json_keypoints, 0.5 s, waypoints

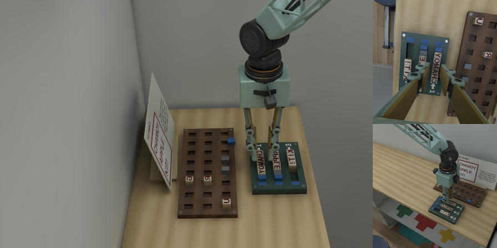R 618 545 957, -1 -1 -100, 0 100 -1, 29. Base. Camera -440 648 1850, 80 7 -60, 4 -100 -6
{"arm": {"points": [619.5, 546.2, 1076.8, 618.0, 520.1, 957.1, 618.0, 569.2, 956.5]}, "base": [0.0, 0.0, 0.000]}

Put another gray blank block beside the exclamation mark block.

{"arm": {"points": [634.7, 641.5, 1069.0, 633.9, 617.0, 949.0, 633.9, 666.0, 949.0]}, "base": [-0.2, 0.1, 0.000]}
